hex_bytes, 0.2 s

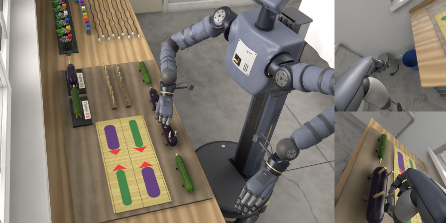R 68 1213 1183, -9 99 -10, -1 -10 -99, 0, tips 18 37 105, 19 54 107, 7 45 63, -10 43 56, -22 42 51. L 348 1069 714, 0 100 0, 76 0 65, 96, tips 15 12 123, 21 -106 124, 4 -106 125, -13 -107 122, -28 -104 102. Base. Camera 2042, 4 69 72, 100 -6 0

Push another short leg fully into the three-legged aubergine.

801807807800800800FFF800800800800800800800800800800800800800800800800800800800800800000800800800800800800800800800800800800800800800800800800
